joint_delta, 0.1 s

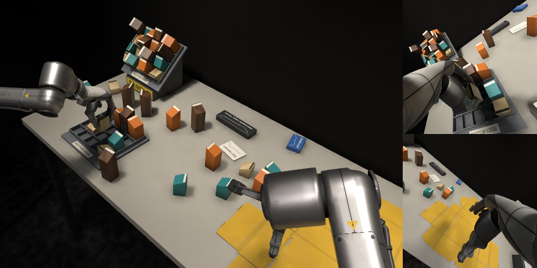R joints 41 96 -20 115 -96 72 -144, 523 -379 264, 0 0 -100, 100 0 0, 104, tips 9 -10 133, 25 112 135, 6 113 135, -11 113 131. L joints 45 68 -46 124 45 -77 65, 629 297 119, 1 0 -100, -100 -2 -1, 32, tips 14 -25 134, 27 -72 135, 7 -73 135, -11 -46 60. Torso joints 652. Base. Camera 97 -459 830, 63 43 -65, 60 -80 5

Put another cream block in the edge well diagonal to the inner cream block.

R502498499499498503500500m500500500 L425560518506520611415485t504464488i497519494m499516493
